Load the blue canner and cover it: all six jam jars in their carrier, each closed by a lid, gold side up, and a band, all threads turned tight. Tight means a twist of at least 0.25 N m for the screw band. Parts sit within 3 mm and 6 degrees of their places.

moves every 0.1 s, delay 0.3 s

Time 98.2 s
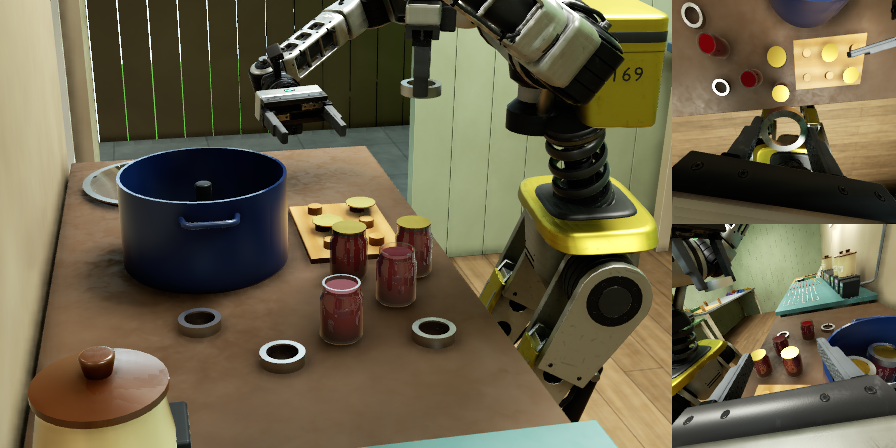C522 R495612616539518410408500460088e519577715 L535591594499600500507500600058e523527524

L500558500501476500500
L500553500501478500500
L500539500500484501500
L500524500500489501500
L500511500e497504506
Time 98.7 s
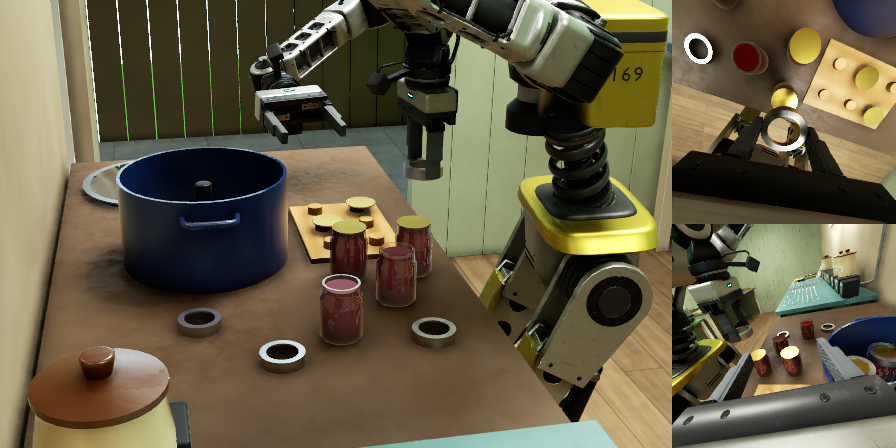C522 R495612616539518410408500460088e519577715 L536622593501600500463500593058e516534531

L500504500e499499503
hold
hold
L494508496
L489516494
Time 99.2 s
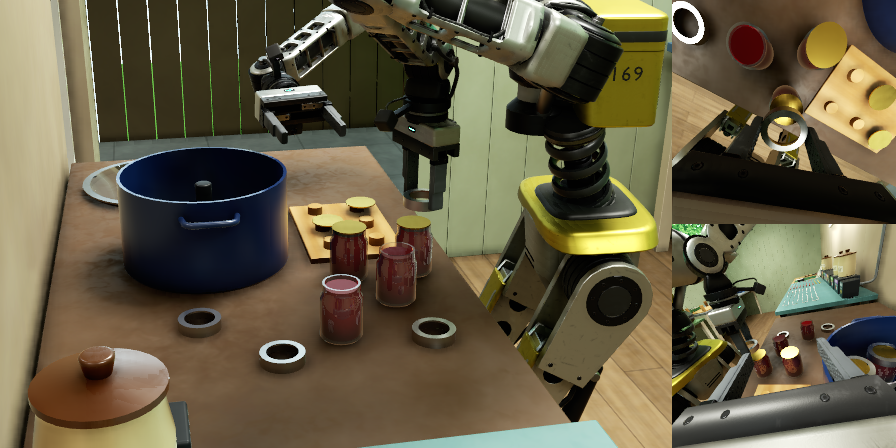C522 R495612616539518410408500460088e519577715 L536632593500600500451500587058e512539537

L491517495
L496513498
L500508500
L500504500
hold
